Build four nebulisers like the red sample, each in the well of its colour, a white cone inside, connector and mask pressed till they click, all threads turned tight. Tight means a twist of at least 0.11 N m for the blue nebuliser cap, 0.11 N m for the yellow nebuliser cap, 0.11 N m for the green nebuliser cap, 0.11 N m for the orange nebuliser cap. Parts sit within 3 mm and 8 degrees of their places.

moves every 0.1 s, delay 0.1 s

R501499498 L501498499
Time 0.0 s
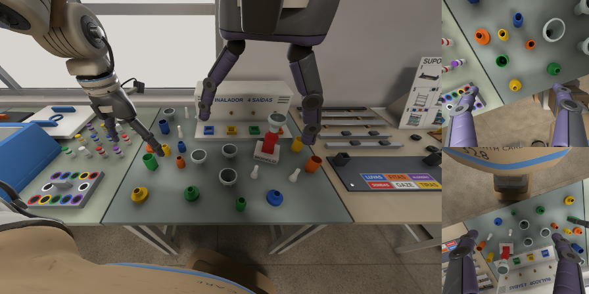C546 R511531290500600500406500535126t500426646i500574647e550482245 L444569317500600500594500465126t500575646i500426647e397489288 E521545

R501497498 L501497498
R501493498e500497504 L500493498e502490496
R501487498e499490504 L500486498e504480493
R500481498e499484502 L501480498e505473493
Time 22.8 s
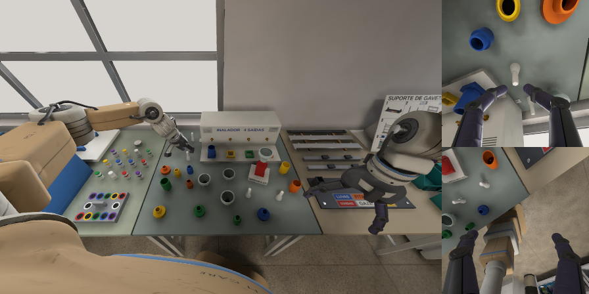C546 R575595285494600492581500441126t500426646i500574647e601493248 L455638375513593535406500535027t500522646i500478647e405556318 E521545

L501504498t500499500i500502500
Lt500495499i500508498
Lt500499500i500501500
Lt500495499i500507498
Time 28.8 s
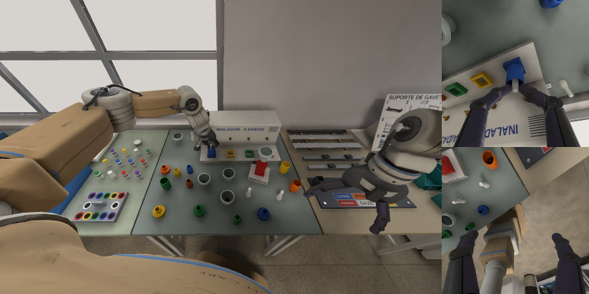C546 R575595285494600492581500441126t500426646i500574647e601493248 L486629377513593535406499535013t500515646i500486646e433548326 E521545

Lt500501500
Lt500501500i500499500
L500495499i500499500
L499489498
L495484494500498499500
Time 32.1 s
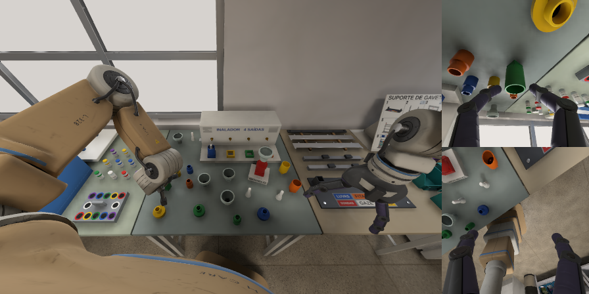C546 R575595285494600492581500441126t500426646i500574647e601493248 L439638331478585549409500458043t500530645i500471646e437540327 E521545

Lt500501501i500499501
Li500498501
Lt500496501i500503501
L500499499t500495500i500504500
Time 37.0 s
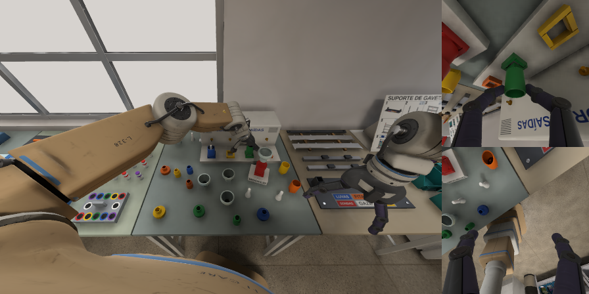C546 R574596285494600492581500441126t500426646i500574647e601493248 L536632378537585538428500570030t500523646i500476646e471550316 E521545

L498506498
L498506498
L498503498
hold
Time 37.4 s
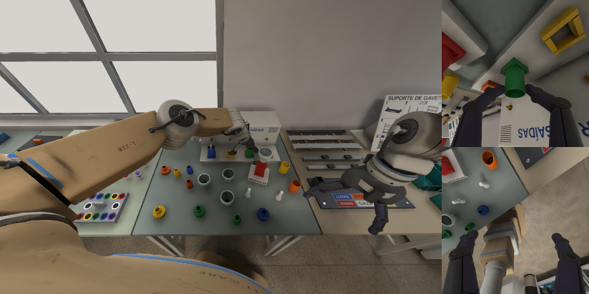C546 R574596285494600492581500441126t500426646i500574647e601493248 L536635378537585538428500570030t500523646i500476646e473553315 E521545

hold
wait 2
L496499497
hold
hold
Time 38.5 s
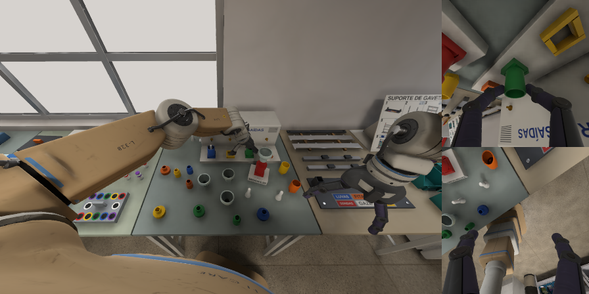C546 R574596285494600492581500441126t500426646i500574647e601493249 L535635378537585538428500570034t500525645i500475647e472552315 E521545

Lt500506500i500494500
Lt500507500i500494500
Lt500504500i500496500
hold
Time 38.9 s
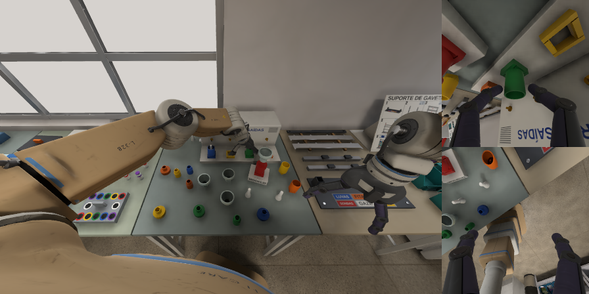C546 R574596285494600492581500441126t500426646i500574647e601493248 L535636378537585538428500570046t500532646i500469647e472552315 E521545

L498494498
L498488498
L496477497
L493465494
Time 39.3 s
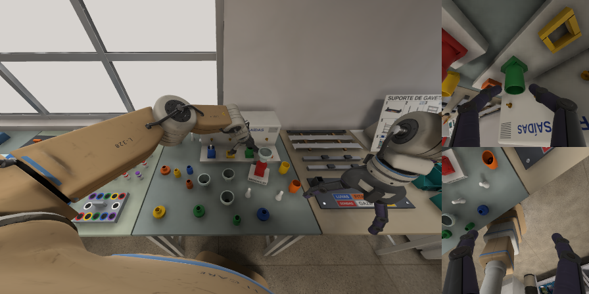C546 R574596285494600492581500441126t500426646i500574647e601493248 L535631378537585538428500570047t500532646i500468647e469548317 E521545

L488460488499501500500
L481466479
L476478471500502500500t500491500i500505500
L474493464500503500500
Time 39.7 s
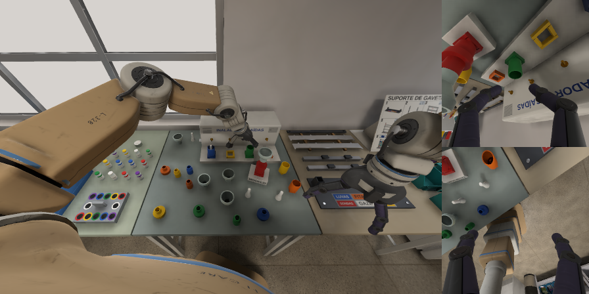C546 R574596285494600492581500441126t500426646i500574647e601493248 L528617370538584538429500571044t500530646i500469647e455534323 E521545

L476505457499503500500t500496500i500505500
L482511454499503500500t500497500i500505500
L489513452499503500500i500505500
L496514451499503500500t500499500i500503500
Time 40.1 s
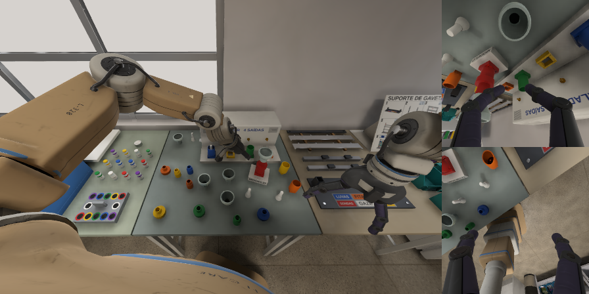C546 R575596285494600492581500441126t500426646i500574647e601493249 L521621351540584536432500574031t500523646i500475647e445534326 E521545

L503514450t500492498i500512497
L509513450500502501500t500497500i500505499e524509496
L513512456500503501500t500490497i500515495e528508494
L514513464t500504501i500495501e527511493
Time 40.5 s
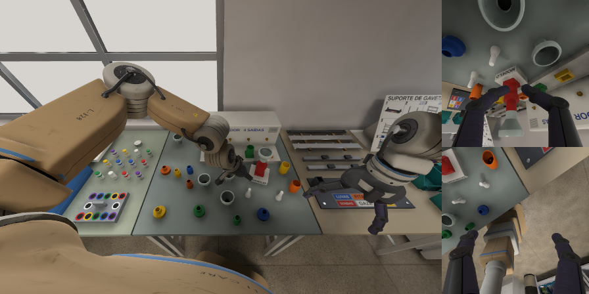C546 R575596285494600492581500441126t500426646i500574647e601493249 L524627330540585535435500576017t500518645i500484645e453538324 E521545

L511512476500501500500i500494502e519513495
L506512486e511512497
L501510494e504508500
L499507498
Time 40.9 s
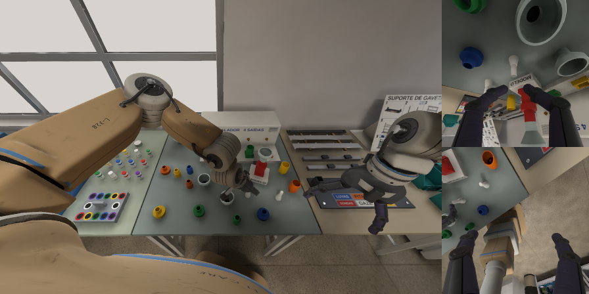C546 R574596285494600492581500441126t500426646i500574647e601493249 L527633324541585534436500577027t500522646i500479646e459542323 E521545

L499502500
L499500499
L499499499
hold
hold
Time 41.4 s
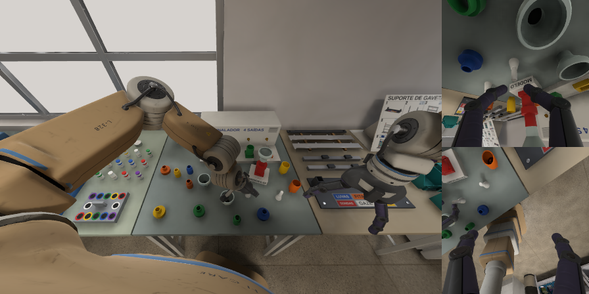C546 R575596285494600492581500441126t500426646i500574647e601493249 L527634324541585534436500577027t500522646i500478646e459543323 E521545

hold
hold
L500499500
hold
L500498500
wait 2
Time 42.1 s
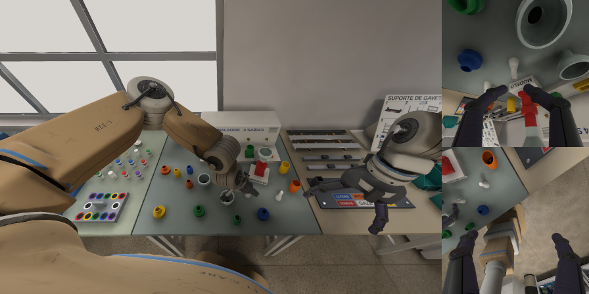C546 R575596285494600492581500441126t500426646i500574647e601493249 L528634324541585534436500577027t500522646i500478646e459543323 E521545

L500502499500501500500
L501506498
L501509498
L500510499t500496500i500504500
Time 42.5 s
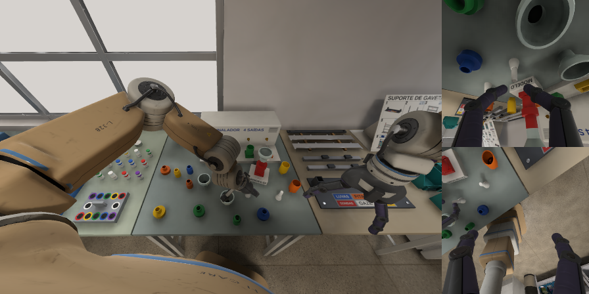C546 R575596285494600492581500441126t500426646i500574647e601493249 L528636324541585534437500577027t500522646i500478646e459545322 E521545

L499509499
L499506498t500498500i500501500
L499503499t500497499i500505498
Lt500501500i500501500
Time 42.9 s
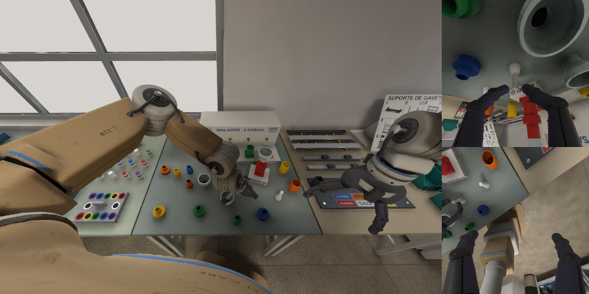C546 R575596285494600492581500441126t500426646i500574647e601493249 L528640324541585534437500577021t500519646i500481646e460548322 E521545

Lt500497499i500506498
Lt500497501i500502501
Li500503501
Lt500497501i500502501
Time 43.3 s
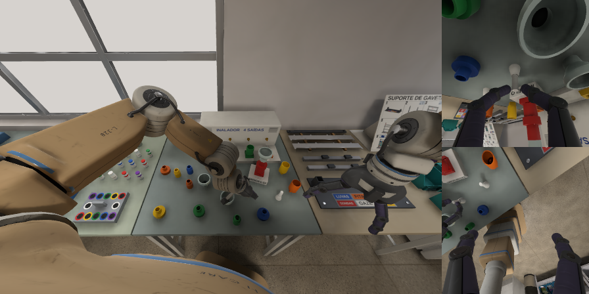C546 R575596285494600492581500441126t500426646i500574647e601493249 L528640324541585534437500577014t500516646i500485646e459548322 E521545

Lt500495500i500504500
Lt500495500i500505500
Lt500499500i500501500
Lt500496498i500507497
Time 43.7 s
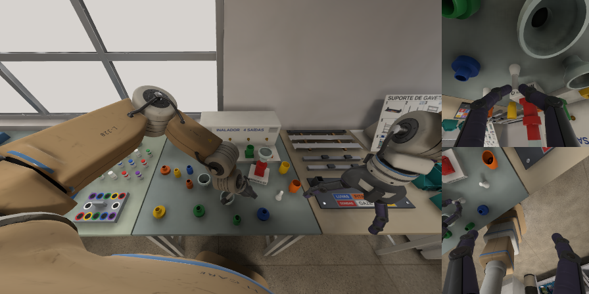C546 R575596285494600492581500441126t500426646i500574647e601493249 L528640324541585534437500577009t500513647i500487647e459548322 E521545

Lt500492496i500513494
L500497499t500489495i500516492
L500491499i500515493
L499483499i500516493
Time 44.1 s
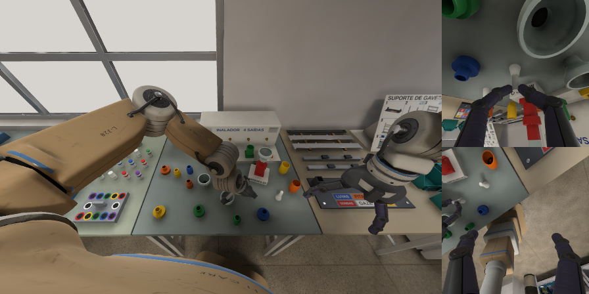C546 R575596285494600492581500441126t500426646i500574647e601493249 L529639324541585534437500577007t500512646i500488646e459547322 E521545

L498471500e498479502
L496462503e495471504
L492463513e486473505
L488471525e477479506
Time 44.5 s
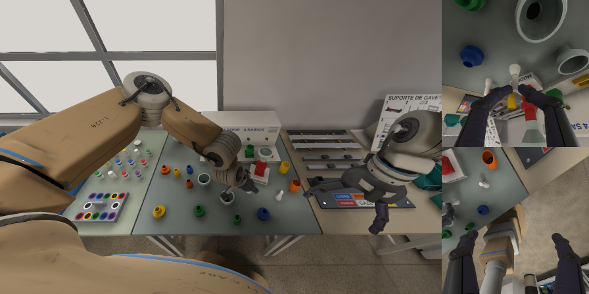C546 R574595285494600492581500441126t500426646i500574647e601493249 L527626325541585534437500577007t500512646i500488646e456536324 E521545

L485481536e471487506
L486486545e471492505
L490489549e478495503
L497488549
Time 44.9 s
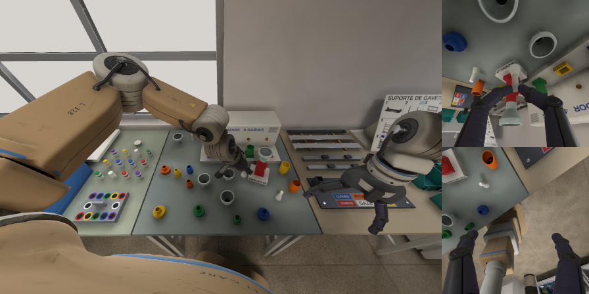C546 R575595285494600492581500441126t500426646i500574647e601493248 L522619342541585533437500577007t500512646i500488646e445532325 E521545

L505488549500500500500
L512488548
L520489546
L525490542
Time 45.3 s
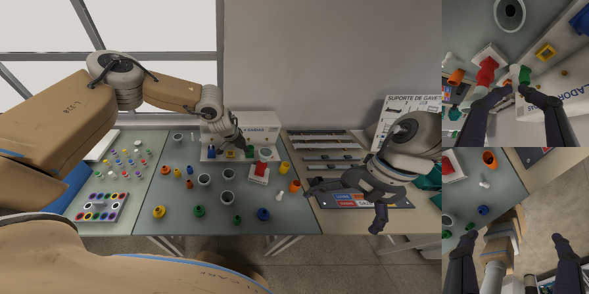C546 R575596285494600492581500441126t500426646i500574647e601493248 L525615364541585533437501578007t500512646i500488646e450533325 E521545

L525493533
L522497525
L514503513
L506507504
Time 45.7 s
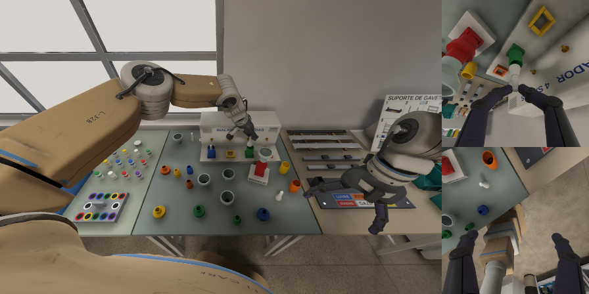C546 R574596285494600492581500441126t500426646i500574647e601493248 L535613378541585532437501578007t500512646i500488646e465538320 E521545

L500507500
L499505499
hold
hold
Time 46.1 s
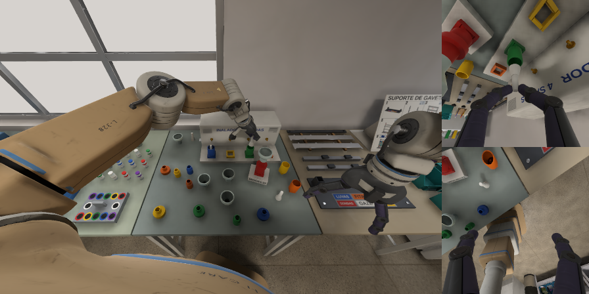C546 R574596285494600492581500441126t500426646i500574647e601493248 L536616379541585533437500578007t500512646i500488646e467540319 E521545

L498499498
hold
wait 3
L497498497
hold
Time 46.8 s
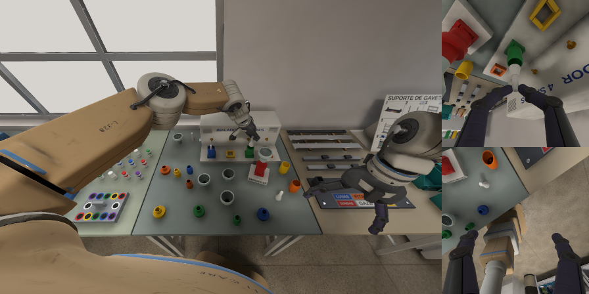C546 R574596285494600492581500441126t500426646i500574647e601493248 L536616378541585533437500577007t500512646i500488646e467540319 E521545

hold
hold
L498501497
L497504497
L497506498501500499500
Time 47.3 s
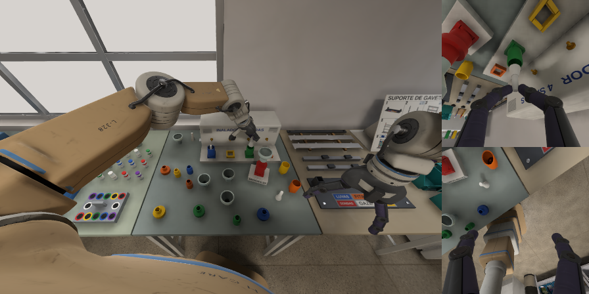C546 R574596285494600492581500441126t500426646i500574647e601493248 L536617378541585533437500577007t500512646i500488646e466540320 E521545

L498507498
L498510498
L498513498
L499515498
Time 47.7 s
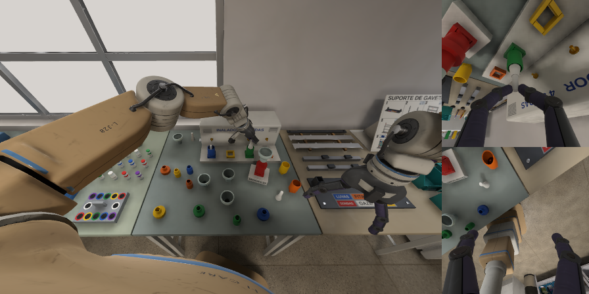C546 R574596285494600492581500441126t500426646i500574647e601493248 L535622378542584534437500577007t500512646i500488646e466544320 E521545

L499515498
L498512498
L498509498
L499506498
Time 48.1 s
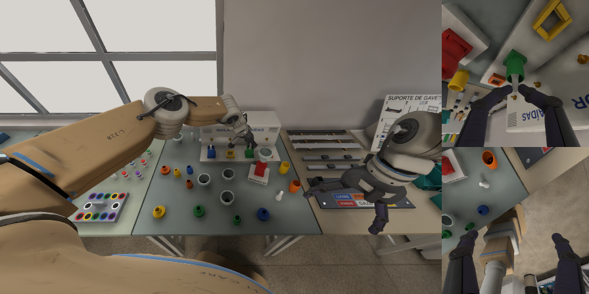C546 R574596285494600492581500441126t500426646i500574647e601493248 L535628378541584534437500577007t500512646i500488646e467548318 E521545

L499503498
L498500498
hold
hold
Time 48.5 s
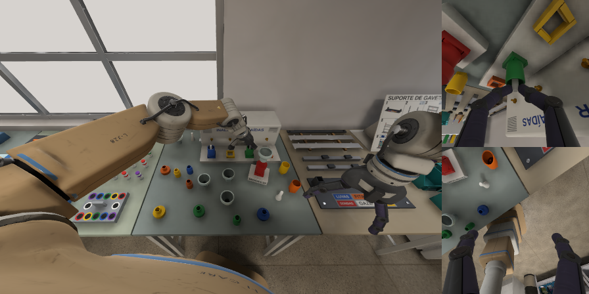C546 R574596285494600492581500441126t500426646i500574647e601493248 L535630378542584534437500577007t500512646i500488646e468550318 E521545

hold
Lt500495498i500508497
Lt500499500i500501500
Lt500502500i500498500
Lt500504500i500496500
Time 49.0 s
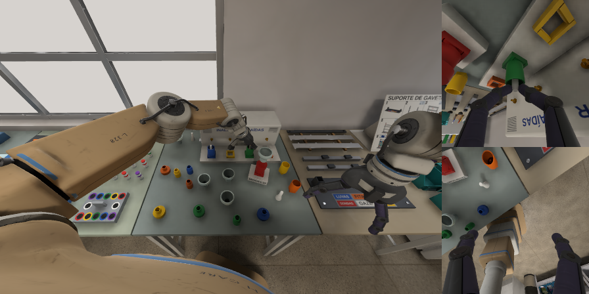C546 R574596285494600492581500441126t500426646i500574647e601493248 L535630378542584534437500577010t500513646i500487647e468549318 E521545

hold
Li500498500
Lt500501500
Lt500501500i500499500
L498494497
L497488497
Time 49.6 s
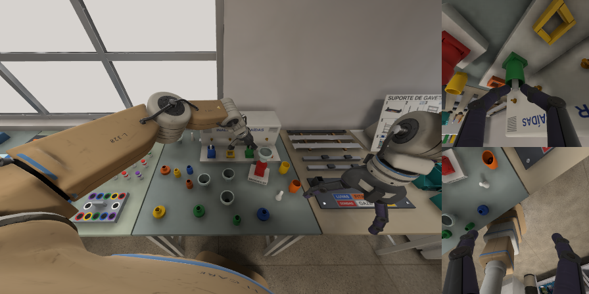C546 R574596285494600492581500441126t500426646i500574647e601493248 L535630378542584534437500577016t500517646i500484646e468549318 E521545

L494479493499500501500t500510500i500490500
L488471486498500502500e484470509
L481472477497500504500e479467510
L472482468495500506500
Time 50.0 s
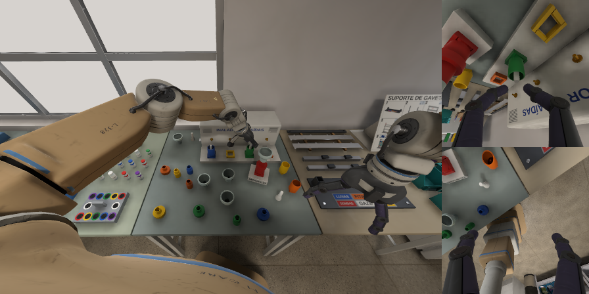C546 R574595285494600492581500441126t500426646i500574647e601493248 L532620374540586533437500577033t500526646i500476646e460537322 E521545

L468494462494500507500
L466503459494500507500
L467508460493500507500
L467510459493500508500
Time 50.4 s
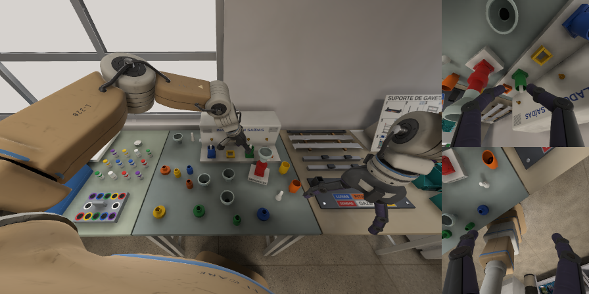C546 R575596285494600492581500441126t500426646i500574647e601493248 L519619358532591526436500577036t500527646i500474646e448532325 E521545

L466511458493500508500e486497502
L467510459493500508500e489496501
L466510459493500508500e490498501
L466511458493500508500e491501501
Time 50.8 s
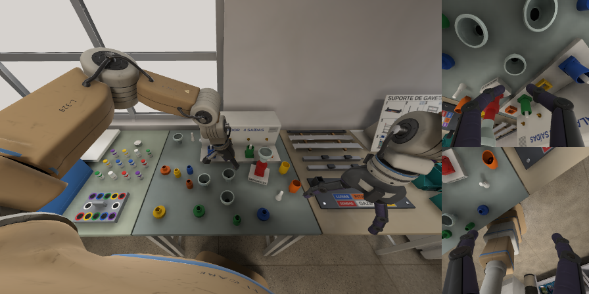C546 R575595285494600492581500441126t500426646i500574647e601493248 L505624340521596518436500577036t500527646i500474646e442530326 E521545

L467511459494500508500
L466511459494500508500
L467510459493500508500
L467510458493500508500
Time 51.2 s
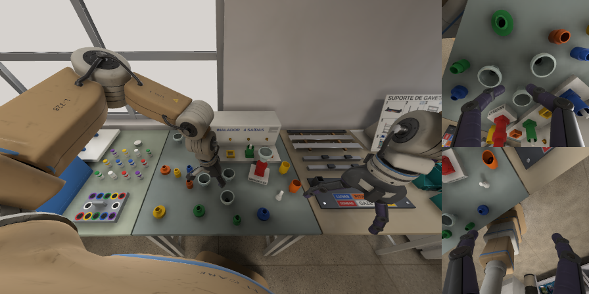C546 R575595285494600492581500441126t500426646i500574647e601493248 L491629323511599509436500577036t500527646i500474646e438532326 E521545

L469511461494500507500e498505501
L474512468495500506500
L483513477496500505500
L492513488
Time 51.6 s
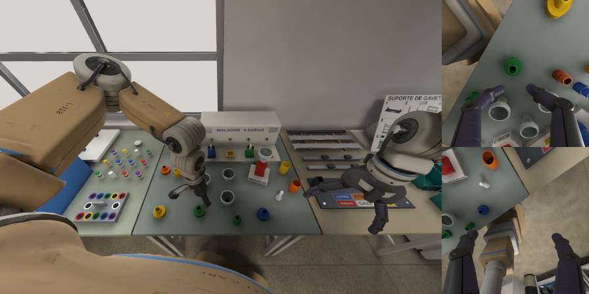C546 R575596286494600492581500441126t500426646i500574647e601493249 L479634308502600502436500577036t500527646i500474646e438535327 E521545

L497511495
L499507498
L499504499
hold
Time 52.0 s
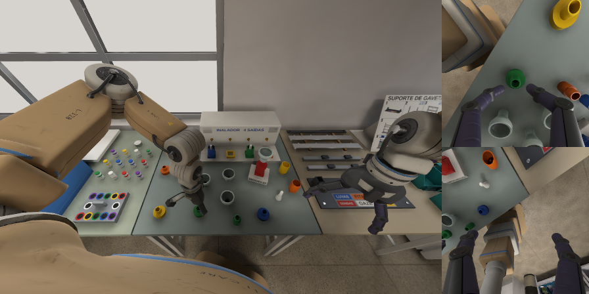C546 R575596286494600492581500441126t500426646i500574647e601493249 L477639306500600500436500577036t500527646i500474646e439539327 E521545

hold
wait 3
L501499500
L502499500
hold
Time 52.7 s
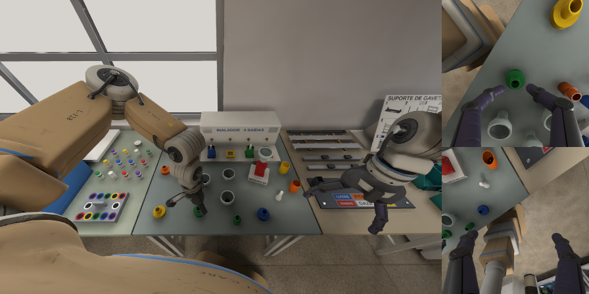C546 R575596286494600492581500441126t500426646i500574647e601493249 L478639307500600500436500577036t500527646i500474646e439539327 E521545

hold
hold
L499502499
L500506498
L500509498499500501500
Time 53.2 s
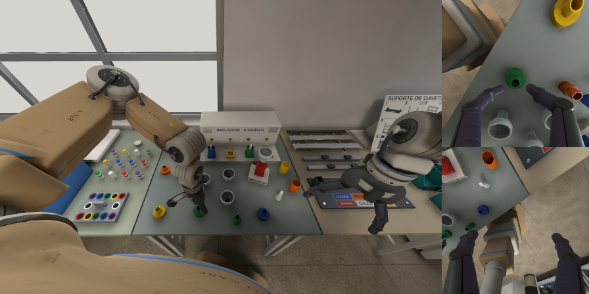C546 R575596286494600492581500441126t500426646i500574647e601493249 L478640307500600500436500577036t500527646i500474646e439540327 E521545

L500511499t500496500i500504500
L500510499t500494499i500508498
L499507499t500496500i500504500
Lt500495500i500504500
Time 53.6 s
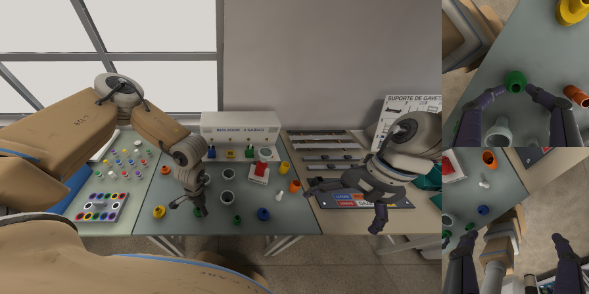C546 R575596286494600492581500441126t500426646i500574647e601493249 L478645306499600499436500577028t500523646i500478646e440544326 E521545

L499500499i500502501
Lt500496500i500504500
L500499499t500496500i500504500
Lt500496500i500504500
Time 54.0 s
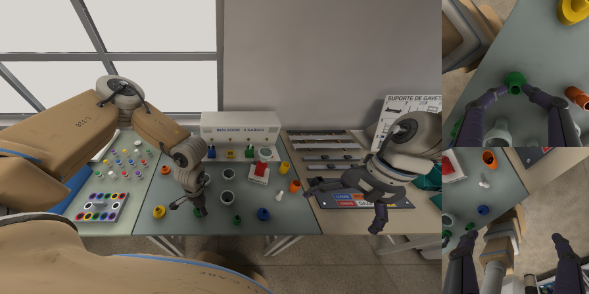C546 R575596285494600492581500441126t500426646i500574647e601493249 L478646306500600499436500577021t500519646i500481646e440544327 E521545

Lt500496498i500506498
Lt500488495i500519492
Lt500480490i500530484
Lt500478490i500532483
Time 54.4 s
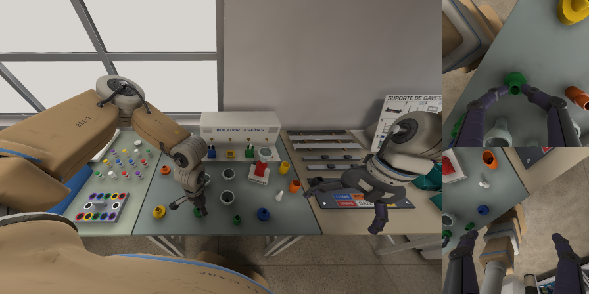C546 R575596286494600492581500441126t500426646i500574647e601493249 L478646306500600499436500577016t500517645i500483646e440544327 E521545

L500498499
L500492499t500478490
L500484499
L499473500
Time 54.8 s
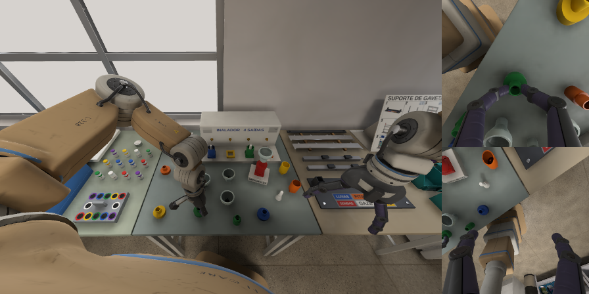C546 R575596285494600492581500441126t500426646i500574647e601493249 L478644306500600499436500577015t500516645i500484645e440542327 E521545

L500464502500498500500
L501464509500491500500e491471499
L502469518500483500500e489475498
L503478528500474500500e490484498
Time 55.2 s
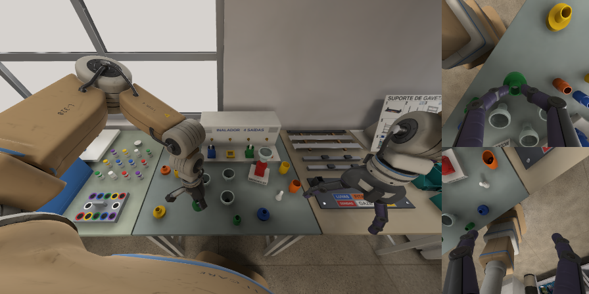C546 R575596286494600492581500441126t500426646i500574647e601493249 L478630310500600500429500571015t500516645i500484645e436530326 E521545

L503487535500468500500
L503490539500465501500
L503490540500464501500
L504489540501464500500
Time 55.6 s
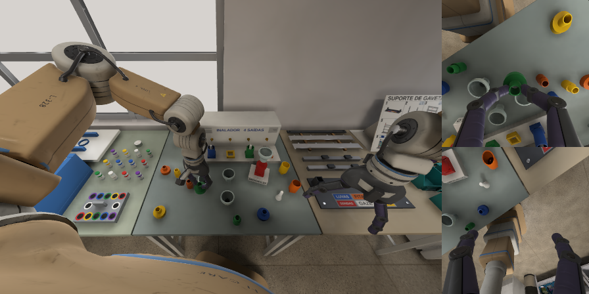C546 R575596286494600492581500441126t500426646i500574647e601493249 L480624325500600499405500530015t500516645i500484645e433528326 E521545

L503490539501465500500
L503491538501465500500
L504490539501465500500
L504490539501465500500
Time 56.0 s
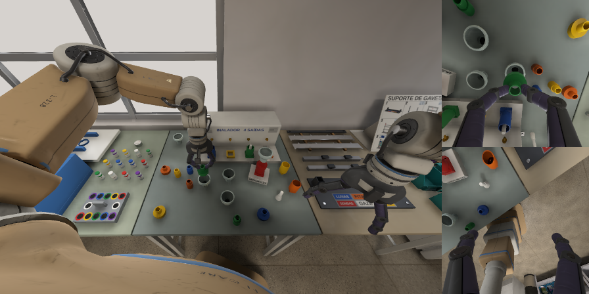C546 R575596285494600492581500441126t500426646i500574647e601493249 L481620343500600499403500476015t500516645i500484645e436529326 E521545

L504490538501465500500
L503490536501466501500e529499497
L503491533501470501500e534498495
L503492525502478500500e528500495
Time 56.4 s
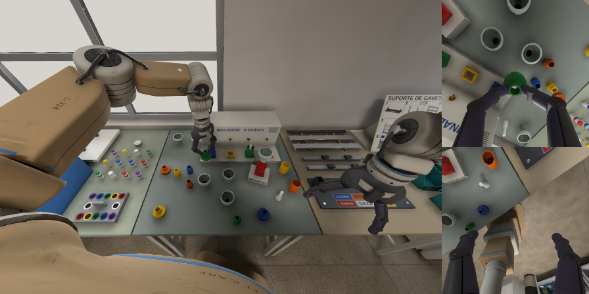C546 R575595285494600492581500441126t500426646i500574647e601493248 L482616359500600498427499432015t500516645i500484645e447529325 E521545

L502494515502486500500e519504497
L500496506501493500500
L499498501
hold
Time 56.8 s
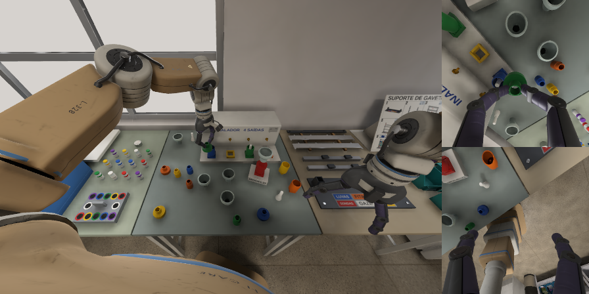C546 R574596285494600492581500441126t500426646i500574647e601493248 L483615366500600499441499419015t500516645i500484645e451530324 E521545

hold
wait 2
L498499497
hold
hold
